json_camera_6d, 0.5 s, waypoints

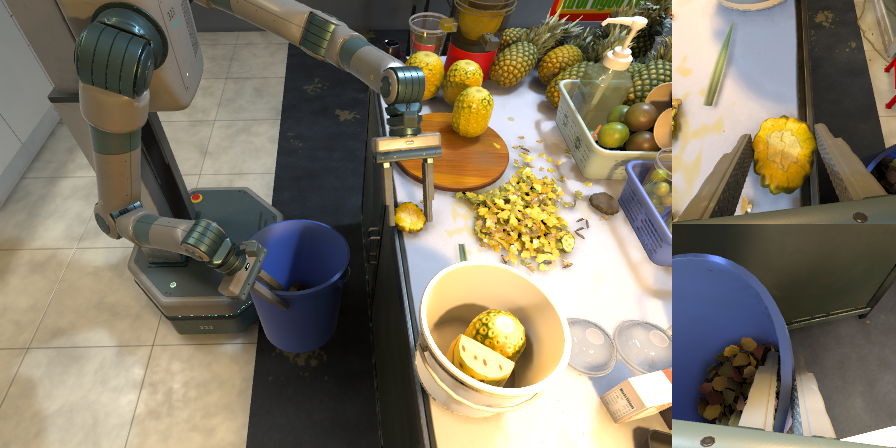R -125 186 997, 57 59 57, -31 80 -52, 13. L 151 -14 845, 9 97 21, -99 11 -9, 67. Camera 1460, 0 -64 -77
{"right": {"position": [-0.125, 0.186, 0.997], "rotation": [0.760, -0.122, -0.638, -0.308, 0.798, -0.519], "gripper": 0.013}, "left": {"position": [0.151, -0.014, 0.845], "rotation": [0.110, 0.203, -0.973, -0.990, 0.111, -0.088], "gripper": 0.067}}

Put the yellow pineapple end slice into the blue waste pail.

{"right": {"position": [-0.125, 0.183, 0.995], "rotation": [0.754, -0.109, -0.648, -0.306, 0.814, -0.493], "gripper": 0.000}, "left": {"position": [0.138, -0.047, 0.823], "rotation": [0.109, 0.202, -0.973, -0.990, 0.111, -0.088], "gripper": 0.064}}
